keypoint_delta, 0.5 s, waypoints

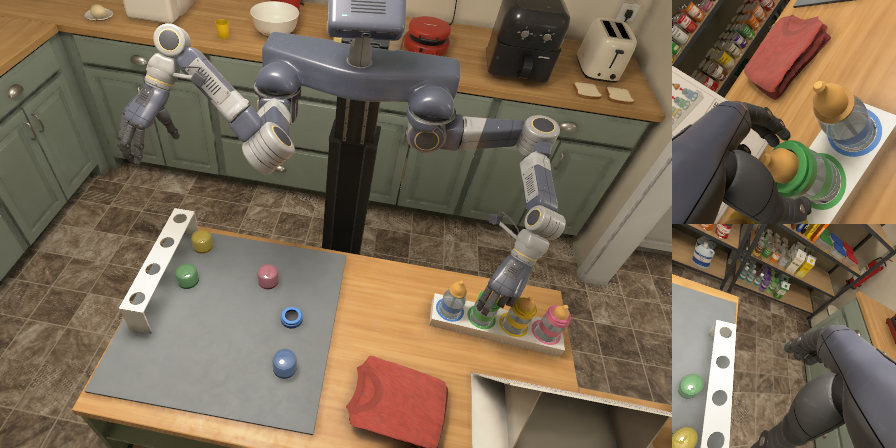R -369 708 876, 0 100 0, -58 0 -82, 96, tips 15 -12 123, 21 106 124, 4 106 125, -13 107 122, -28 104 102. L 460 990 685, 0 100 1, 63 -1 78, 64, tips 15 -7 124, 24 -86 125, 7 -86 125, -10 -41 64, -22 -40 58. Base. Camera 1113, 5 73 68, 100 -7 0

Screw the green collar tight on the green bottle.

R500500500500500499500501500 L500501499451500514548499486t501500500i500501500m500500500r500501502l501501502 B500500500
